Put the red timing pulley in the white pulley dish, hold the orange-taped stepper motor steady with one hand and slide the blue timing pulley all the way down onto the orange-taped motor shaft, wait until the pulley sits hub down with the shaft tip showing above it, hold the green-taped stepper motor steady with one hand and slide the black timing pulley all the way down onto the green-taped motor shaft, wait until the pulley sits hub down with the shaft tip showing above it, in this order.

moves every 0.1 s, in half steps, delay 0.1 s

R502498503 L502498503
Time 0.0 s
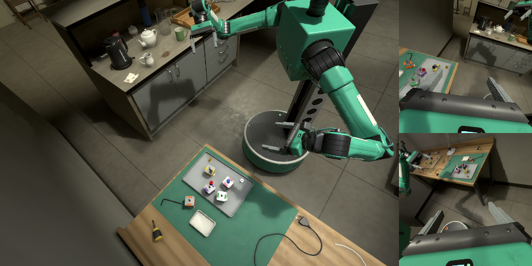C555 R492648486508563423404525510110e524677586 L552665358429547553558496581110e663693354

L496502500500496500500
L489506497499492498494
L479514492499484498500
L468522490500476496494
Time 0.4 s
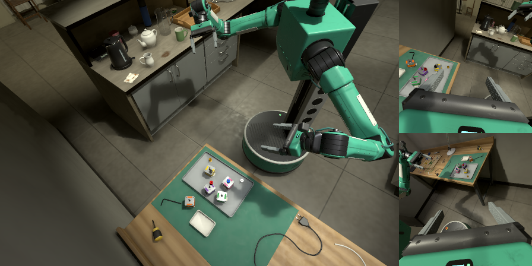C555 R492648486508563423404525510110e524677586 L550667358427547550554496584104e664693354

L458528486500470496500
L452532483500466496494
L448536481499464494500
L449536480500462493494
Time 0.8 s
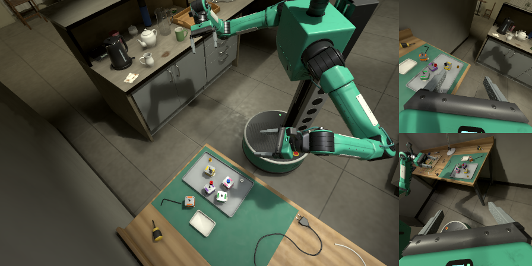C555 R492648486508563423404525510110e524677586 L539674354420550532534494594092e664692353

L449536480500462493500
L451536479499462494495
L451536479499462494500
L452536480500462496494
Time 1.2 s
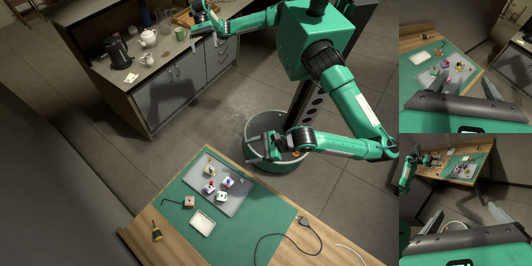C555 R492648486508563423404525510110e524677586 L528683349417554509506493600081e661687349

L452534480500462496500e459472469
L452534480499460494494
L452536480499460494500
L452534480499462494494
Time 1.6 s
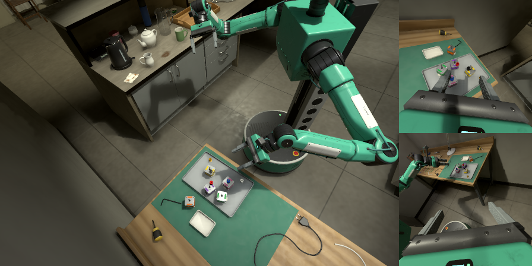C555 R492648486508563423404525510110e524677586 L517691345420558486478493597069e653682343

L454534479499462494500
L455534481499462494494
L461526487500468496500
L475516490499476498500
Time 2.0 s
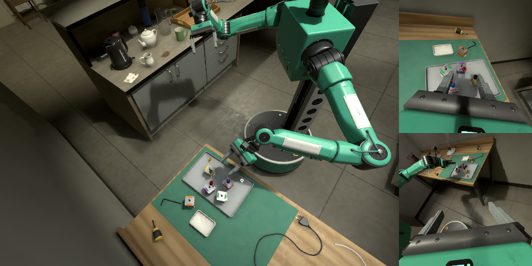C555 R491648486508563423404525510110e524677586 L506699341429562465452495588057e637672336

L483514492499482498500e452464488
L486514490501484497500e460508499
L483514492501482497495e457562515
L471526492500476496500e439612534
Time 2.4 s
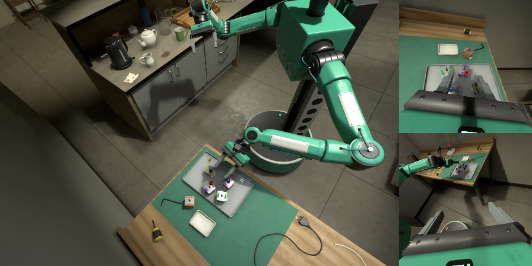C555 R492648486508563423404525510110e524677586 L502703338437563455440496580052e626665333

L461532491500470493496e419620544
R501500502 L461530494501470494500
L468522494500476496500
L479516497499482498500
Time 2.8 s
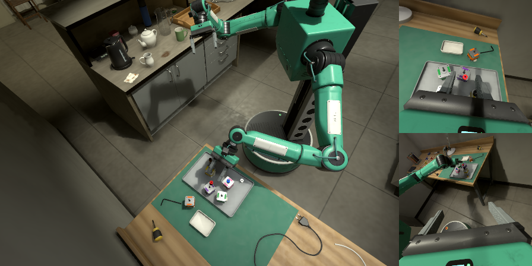C555 R491648486509563423404525510110e524677586 L493710335450565443424499565048e611686341

L489510497499488498500
hold
L501498502500498500497
L501496502500498500497
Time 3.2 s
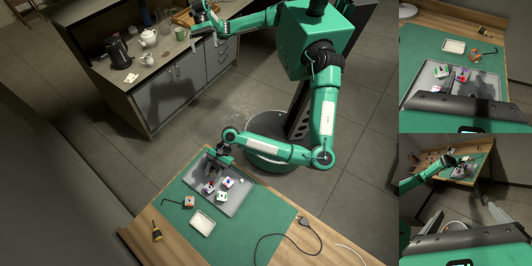C555 R492648486508563423404525510110e524677586 L491712334455566439419500559048e604692345

hold
hold
R502498503
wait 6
L504496502
L505494504
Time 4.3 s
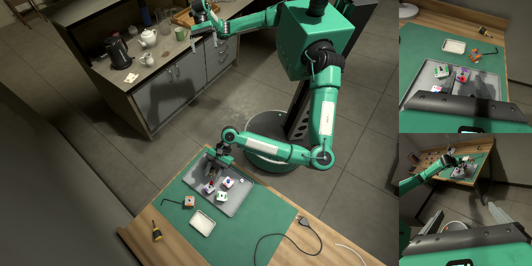C555 R492648486509563423404525510110e524677586 L491712334456566439419500559045e604692345

hold
hold
hold
L498506497498502501490
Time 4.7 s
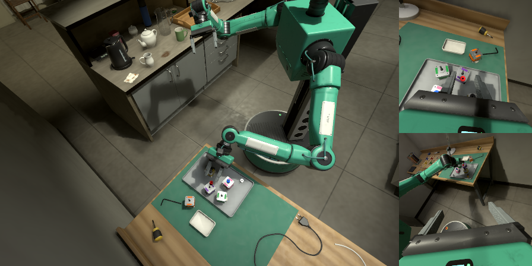C555 R492648486508563423404525510110e524677586 L491712335456566439419500559045e604692345

L496518490498502501486
L496528490e500498500
L499530494e500490496
L501526497e499490494
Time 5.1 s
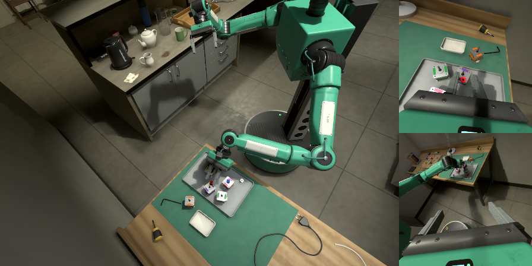C555 R492648486508563423404525510110e524677586 L490717333455565439420500559031e604692345

L501520502e498494497
L501510502e497498499
hold
hold
